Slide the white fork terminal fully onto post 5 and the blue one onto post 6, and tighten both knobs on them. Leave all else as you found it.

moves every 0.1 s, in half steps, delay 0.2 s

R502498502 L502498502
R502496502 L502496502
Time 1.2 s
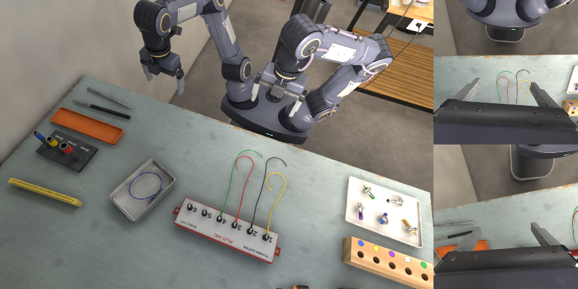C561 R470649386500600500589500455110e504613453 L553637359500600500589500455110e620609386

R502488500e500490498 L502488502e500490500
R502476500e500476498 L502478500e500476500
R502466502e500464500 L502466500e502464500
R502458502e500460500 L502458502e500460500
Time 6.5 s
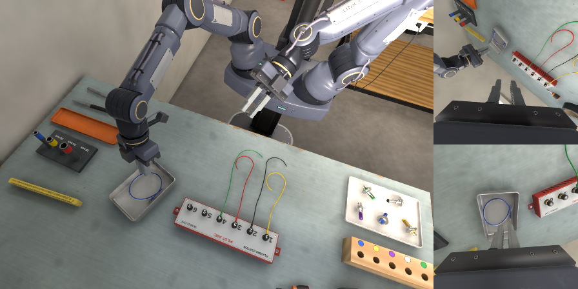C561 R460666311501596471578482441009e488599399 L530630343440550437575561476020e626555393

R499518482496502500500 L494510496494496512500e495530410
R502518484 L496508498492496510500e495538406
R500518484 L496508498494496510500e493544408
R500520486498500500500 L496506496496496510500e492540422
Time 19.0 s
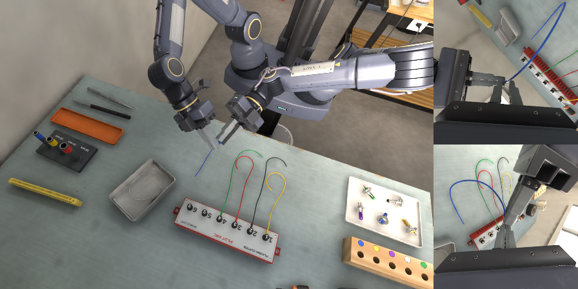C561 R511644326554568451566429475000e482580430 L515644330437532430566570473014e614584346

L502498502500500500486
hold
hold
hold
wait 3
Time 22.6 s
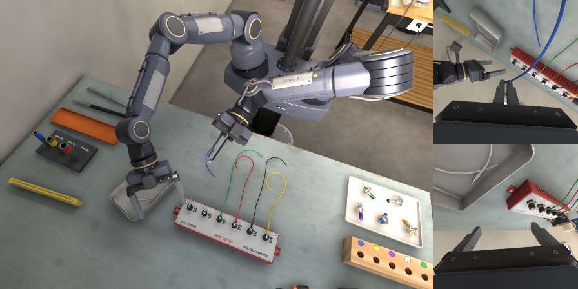C561 R475671288529566431594493533110e475615403 L507658321449542425584542467005e600590346

R500524500494498506500 L477552467487500466500
R504512502 L477550469489500466500
R504506502498498502500 L479544467489500468500
L481540465489498474500
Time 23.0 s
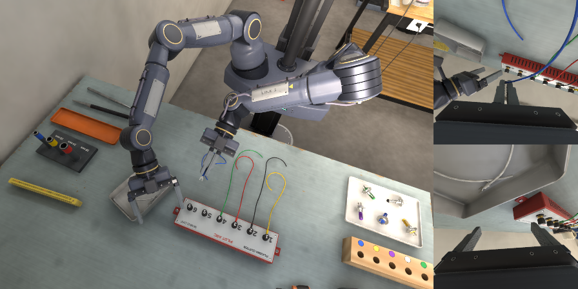C561 R474677287528564429593499536110e474619403 L502670313461546420592516465005e588597348

R502500502 L483532464493498482500
L485522464496500490500
L489514468498500494500
L493510476
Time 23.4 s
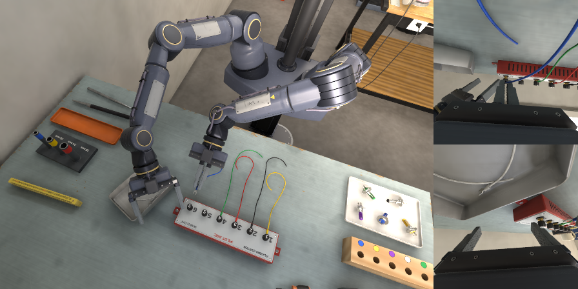C561 R474677287528564428593500536110e474619403 L498677305469547417594501465005e580604349

L496504484
L500500492
L502498498
hold
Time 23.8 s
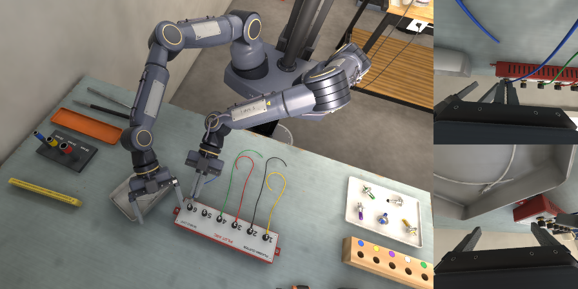C561 R474677287528564428593500536110e474619404 L496679301470547417594499465005e579607349

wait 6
L502498500
hold
L504498500
hold
hold
R506500494 L502498498
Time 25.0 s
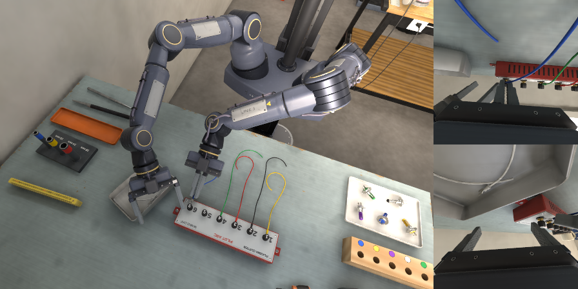C561 R474677287528564428593500536110e474619403 L496678301469547417594499465005e579606348

R512502486500498500500 L502500494
R517504477500494500500 L502502492
R519504473500494500500 L502500494
R515506478500494500500 L502498494
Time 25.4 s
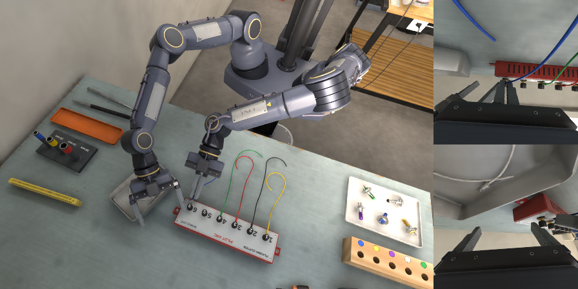C561 R476678284529564429592500538110e476621400 L496679300469547417594499465005e579607348

R514504484 L500498496
R508500492500498502500 L500498494
L500498494
hold
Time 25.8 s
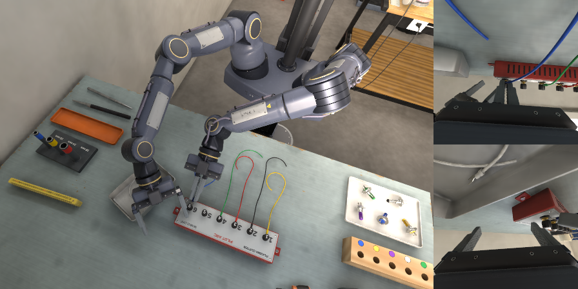C561 R478679280532564430591500541110e479625396 L496679299470547417594499465005e579608348

hold
hold
L500498496
L500498494
L500498494
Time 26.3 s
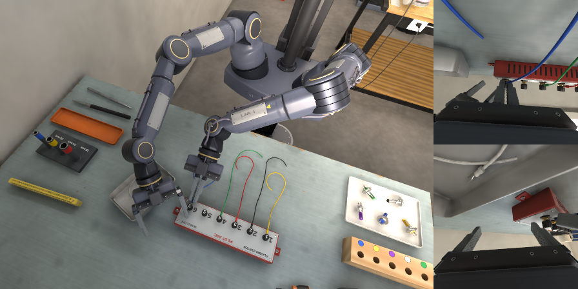C561 R478679280531564430591500541110e479625396 L495679298469547417594499465005e579608348

L502500494
L502500496
hold
hold
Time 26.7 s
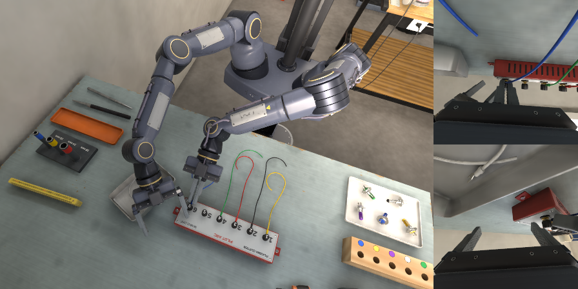C561 R478679280531564430591500541110e479625396 L495679297469547417594499465005e579608348

R512500502 L502498498
R518498505
R512498514
R501498520
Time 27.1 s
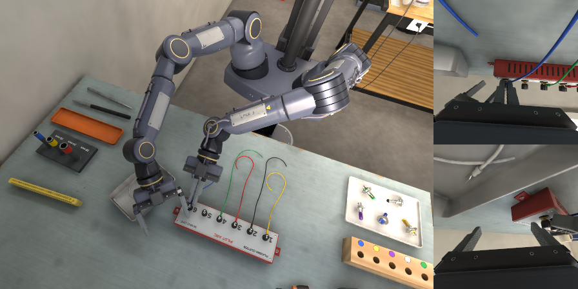C561 R480679280531564430591500541109e479624396 L495679297469547417594499465005e579608348

R499500528
R497498534
R497498530
R497498526
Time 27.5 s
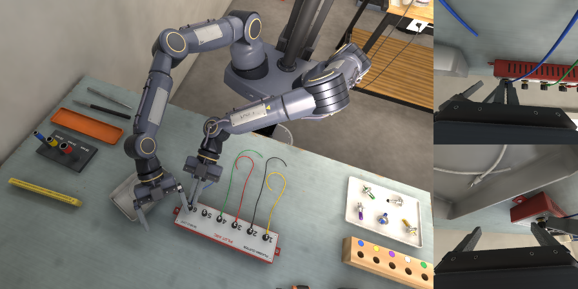C561 R478679284530564429592501540109e475621401 L495679297470547417594499465005e579608348

R496498514
R496498498
R507498470
R523500453
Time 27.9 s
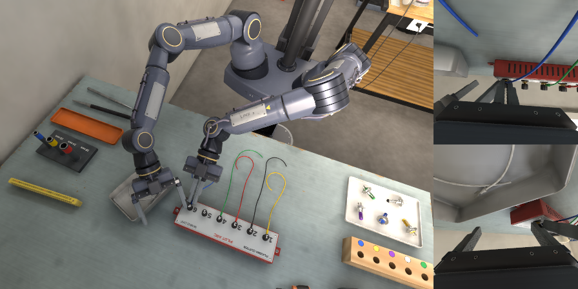C561 R476679287531564430591500541110e474621402 L495679297469547417594499465005e579608348

R531500465
R520498493 L504498500
R508498512
R501498522 L502498500
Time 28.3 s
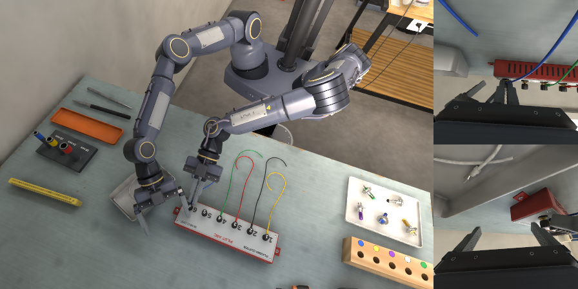C561 R480679280531564430591500541109e479624396 L495679297469547417594499465005e579608348

R497498530
R497498530
R497498530
R497498528
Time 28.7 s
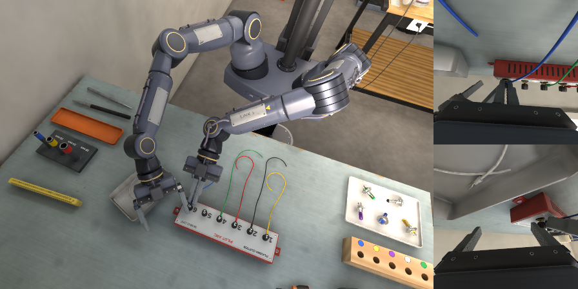C561 R478679284530564430592501540109e475621400 L495679297470547417594499465005e579608348

R496498514
R496498496
R507496472
R523498453
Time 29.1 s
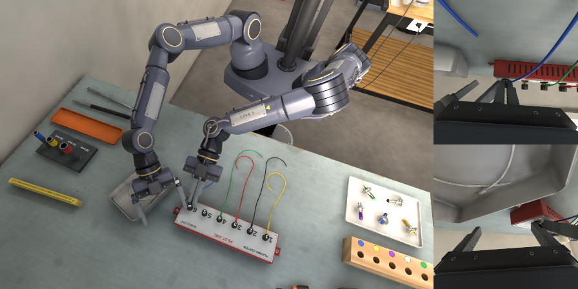C561 R476679287531564430591500541110e474621402 L495679297469547417594499465005e579608348

R529498465
R522498493500500500500
R506496514
R501498522
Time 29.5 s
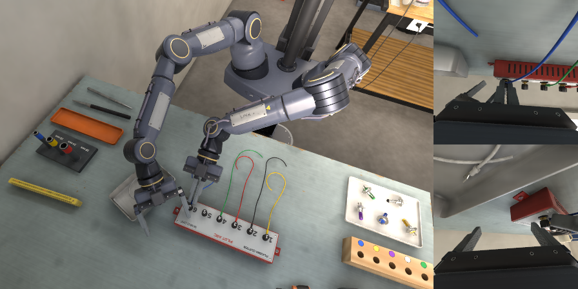C561 R480679280531564430591500541109e479624396 L495679297469547417594499465005e579608348

R497498530
R497498532
R497498530e481500523
R497498528
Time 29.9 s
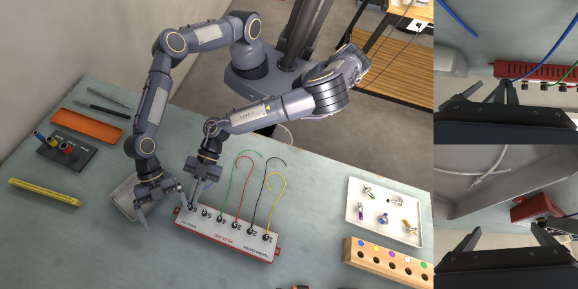C561 R478679284530564430592501540109e476621400 L495679297470547417594499465005e579608348

R495498518
R494498504
R494498500
hold
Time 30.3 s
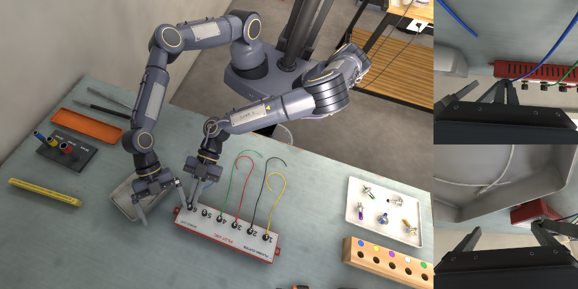C561 R476679287531564430591500541110e473621403 L495679297470547417594499465005e579608348

hold
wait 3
R504498500
R504498498
hold
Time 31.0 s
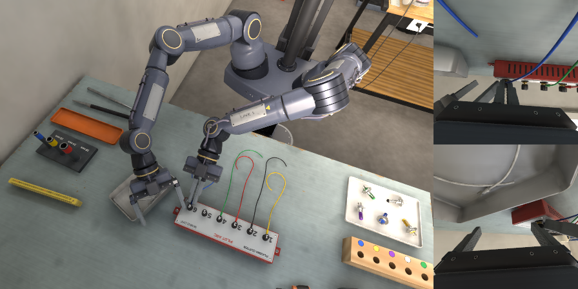C561 R475679287532564430591500541110e474622402 L495679297470547417594499465005e579608348

hold
hold
R500488502504500502460 L502496500498500502516
R502476502510498506460
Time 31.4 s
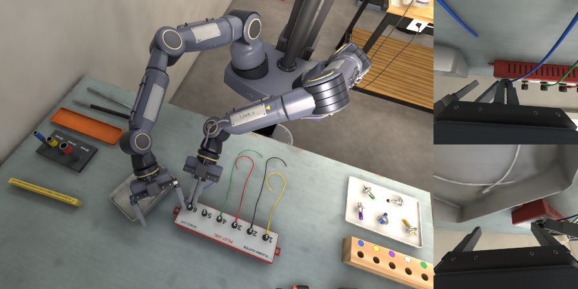C561 R476679286532564430591500541110e474622402 L495679297470547417594499465005e579608348

R512468504516494510460
R524472509524492513500 L504496500500500500500
R538482513529490517460 L504496504
R551490517531490517460 L506490510
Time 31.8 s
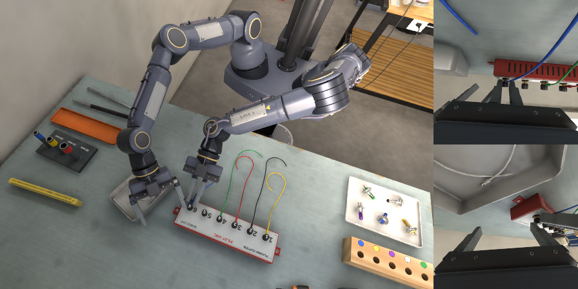C561 R477674287530574440590500545093e479617398 L495679297469547417594500465021e579608348

R557498518531490517460 L509482520500500502500
R557500518531490519464 L515472528500500504500
R551502519531490517500 L521462539504500510500
R541506517526492515500 L529456547506500516500e540460495
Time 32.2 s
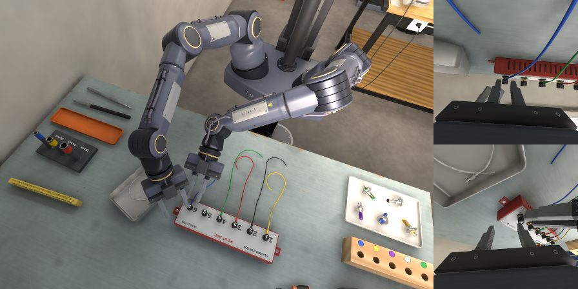C561 R488673290523589460586501551035e490611391 L496675300469547417594501465021e581604348

R526514511520494511500 L538450557509500526500
R514518508514496508500 L546448563511500532500
R506518506508496506500 L548448567513500534500
R504512504506498504472 L548446571515500536500
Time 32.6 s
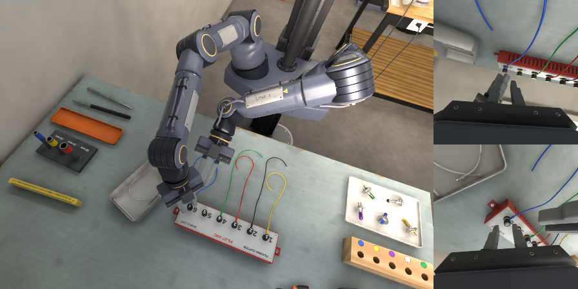C561 R494676293517595475583500555028e498613385 L504666312461546420592519465021e591594348

R502504504 L548444569515500536500
R502500504500500500500 L548444567513500536500
L548444569513500538500
R500498502 L548446569513500538500
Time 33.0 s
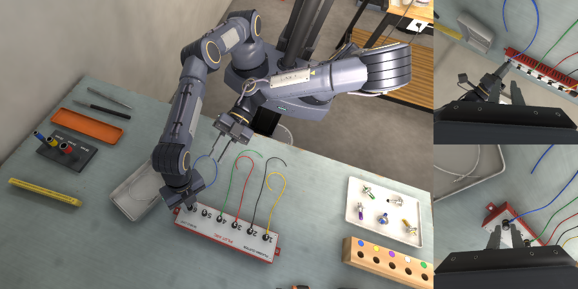C561 R494678293516596478583500556015e500615383 L514654326449542425584545468021e604585349

L544452561513500532500
L536458551511500526500
L527470537509500520500e532494501
L517482524504500512500e518504493
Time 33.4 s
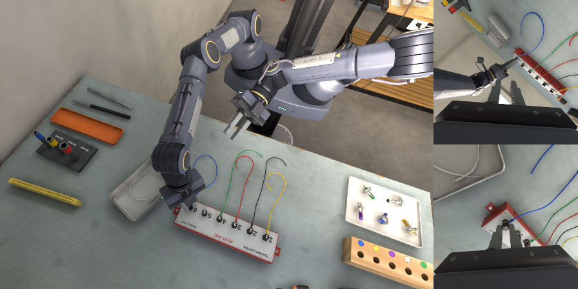C561 R494678293516596478583500556015e500615383 L523644339439535429570566473021e615578351

L508490512502500506500e508506494
hold
hold
hold
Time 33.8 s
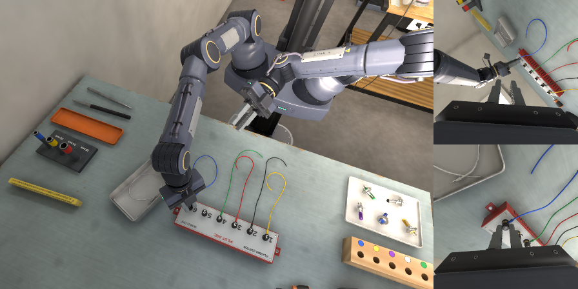C561 R494678293516596477583500556015e500615383 L525641342437533429566571475021e618579351

hold
hold
R498498504 L500498502
L498498502
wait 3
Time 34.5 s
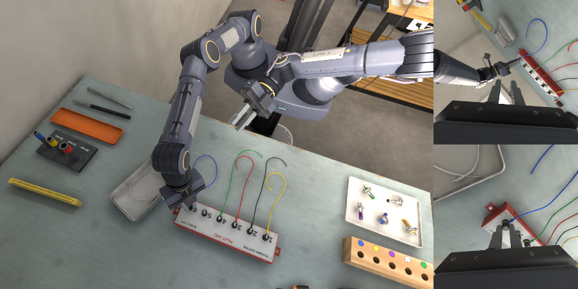C561 R494678293516596477583500556015e500615383 L525641342437533430566571475021e618579351

R498498504500516500500
R496498504500532500500
R496498504500540500500
R496498504500542502500
R498498504500542502500
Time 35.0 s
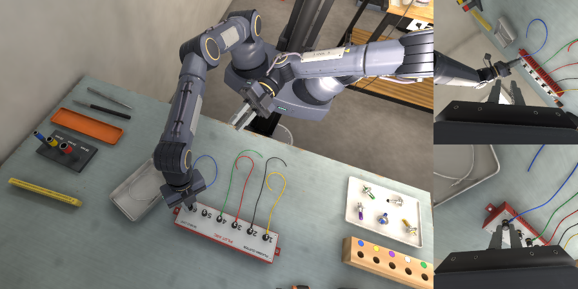C561 R494678293513596475590499544015e499611385 L525641342437533430566571475021e618579351

R498498504502542500500
R498498504502542500500
R498498502500542500500
R498498502500542500500
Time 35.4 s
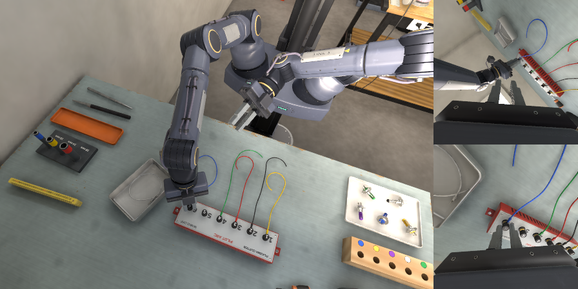C561 R494678293505596473599500515015e501607386 L525641342437533430566570475021e618579351

R498498502500542500500
R498498502500542500500
R498498502500542502500
R498498502500542502500
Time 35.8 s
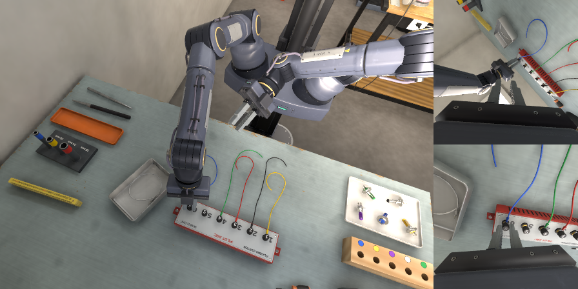C561 R493678293497596473599500486015e504604385 L525641342437533430566571475021e618579351

R500498502500542500500
R500498502500542500500
R500498504500538500513
R500498504500526500500
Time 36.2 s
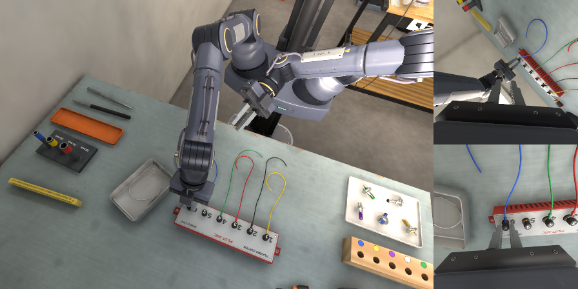C561 R493678293488596475590500457015e509604383 L525641342437533430566571475021e618579351

hold
R500498502500504500500
hold
hold
